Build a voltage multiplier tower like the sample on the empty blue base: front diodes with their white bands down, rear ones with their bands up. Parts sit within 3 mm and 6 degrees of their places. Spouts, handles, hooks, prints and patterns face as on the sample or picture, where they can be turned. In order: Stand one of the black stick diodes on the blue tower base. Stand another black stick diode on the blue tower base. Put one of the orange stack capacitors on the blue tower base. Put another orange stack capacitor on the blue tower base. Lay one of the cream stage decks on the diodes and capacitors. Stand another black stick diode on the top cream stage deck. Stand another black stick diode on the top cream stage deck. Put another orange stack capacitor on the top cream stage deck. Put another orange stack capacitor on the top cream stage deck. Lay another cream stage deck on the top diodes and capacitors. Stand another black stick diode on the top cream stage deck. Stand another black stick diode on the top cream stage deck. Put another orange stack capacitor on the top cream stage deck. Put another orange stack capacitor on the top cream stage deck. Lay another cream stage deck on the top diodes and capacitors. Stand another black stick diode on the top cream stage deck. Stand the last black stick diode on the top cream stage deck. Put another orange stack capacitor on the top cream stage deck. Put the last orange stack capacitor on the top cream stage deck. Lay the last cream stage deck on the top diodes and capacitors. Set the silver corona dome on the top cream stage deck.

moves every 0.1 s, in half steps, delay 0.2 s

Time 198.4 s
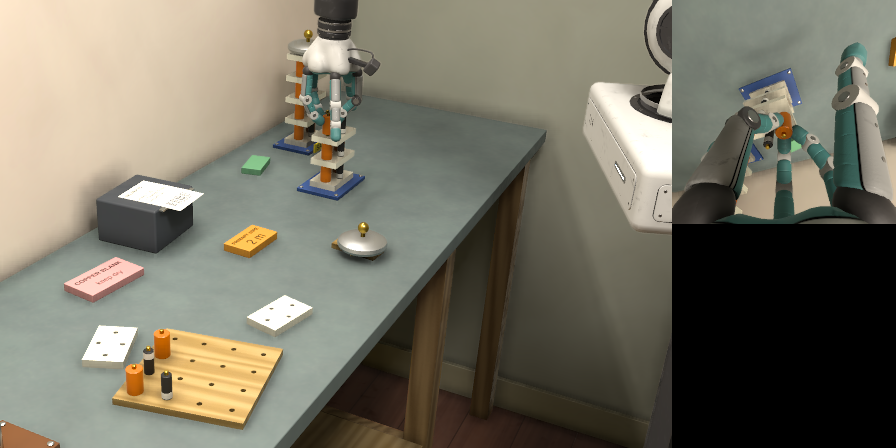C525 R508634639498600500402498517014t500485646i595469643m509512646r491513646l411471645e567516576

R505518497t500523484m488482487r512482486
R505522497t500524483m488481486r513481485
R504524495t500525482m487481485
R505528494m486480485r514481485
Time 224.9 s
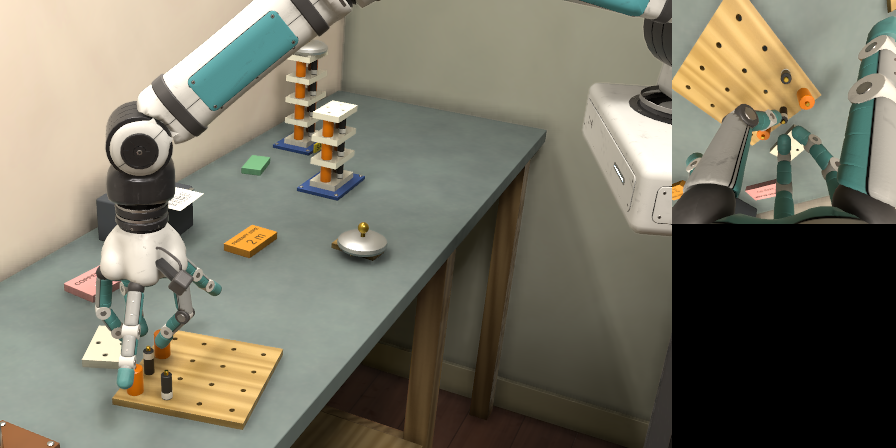C525 R455654482500600500405500532021t500481647i612464630m511515646r489515646l389464631e538533500

R502508501
hold
hold
Rt500504500m499497500r502497500l499500498
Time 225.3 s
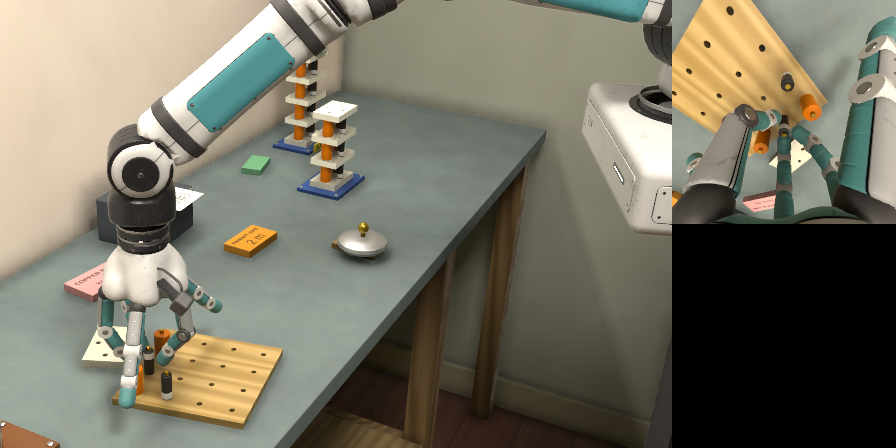C525 R455659482500600500405500532021t500481647i612464630m511515646r489515646l389464631e537536500

Rt500505500m498496500r502496500
Rt500505500m497496500r503496500
Rt500505500m497496500r503496500l497499497
Rt500505500m497496500r503496500
Rt500501500m497496500r500499500
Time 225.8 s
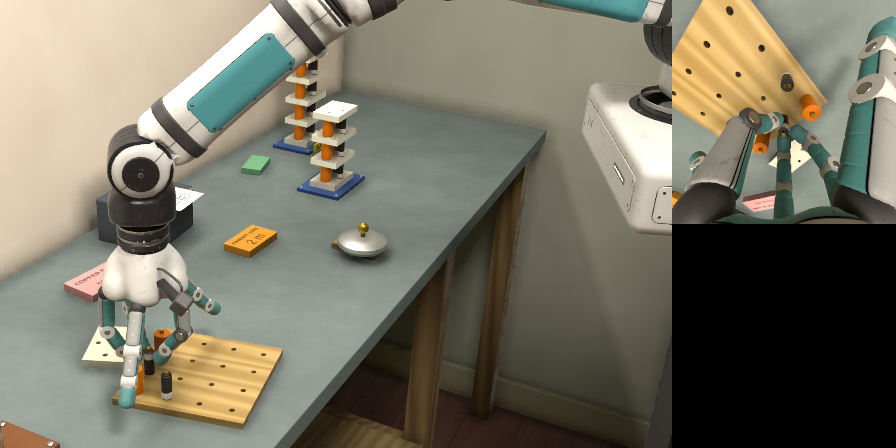C525 R455659482500600500405500532013t500486647i612464630m509512647r491512647l391465633e537536500

Rt500507496i501500499m497495497r504495496l497499497
Rt500518488i498500501m491488490r510487490l500500499
Rt500526481i495501504m487482484r514481484l503501502
Rt500524482i494502505m487483485l505501504
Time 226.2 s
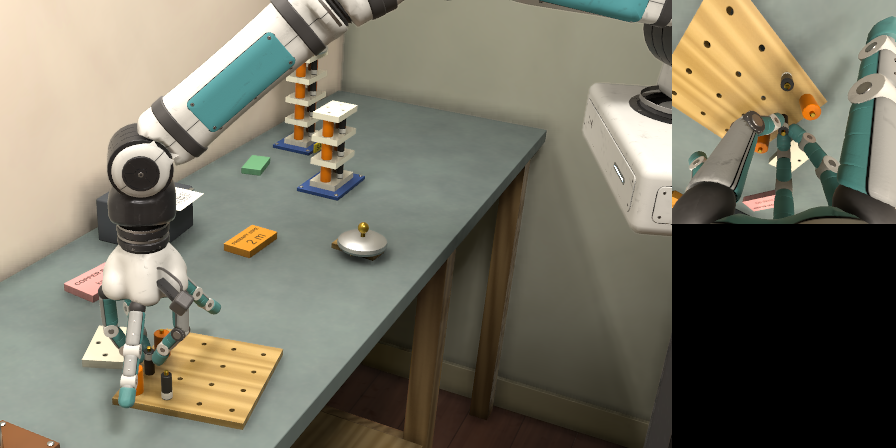C525 R455659482500600500405500532009t500487648i612464631m507510648r492511647l391465632e537536500

R502488501t500523483i495502504l504501503
R502474501i497501502l503501502
R504452508t500523483i498501501
R506430521t500524483m487482485r514481484
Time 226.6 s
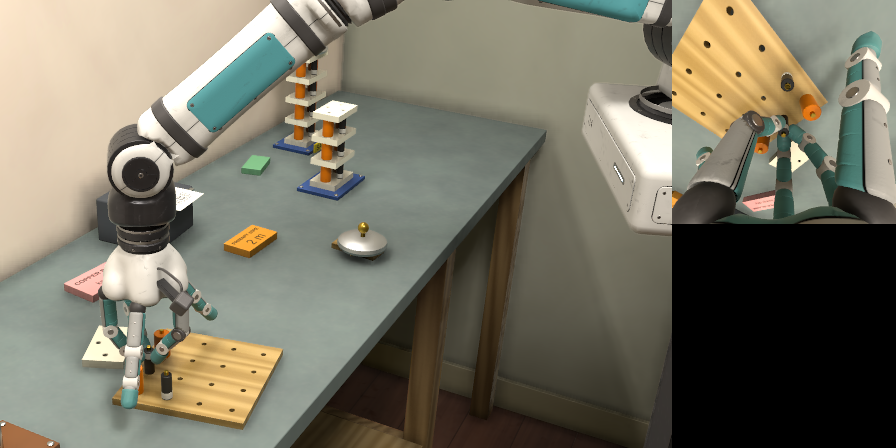C525 R455659482500600500405500532007t500489646i602467638m506509646r493510646l398467639e537536500

R515420541
R523426563t500525481i503499498m487481484r515480483l497499498
R527440583l497499498
R528456594t500526480m486480483r515479482
